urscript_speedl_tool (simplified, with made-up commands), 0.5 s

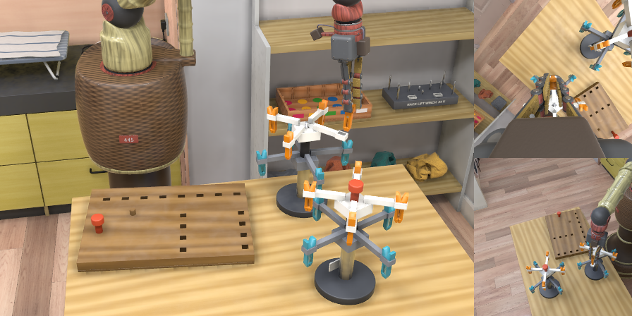R 271 719 1374, 10 99 -7, -52 -1 -86, 13. Camera 1059, 0 54 84, 100 0 0

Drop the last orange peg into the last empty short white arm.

speedl(in_tool([-0.022, 0.002, 0.016, 0.00, 0.00, 0.02]), a=5)
rq_move(237)
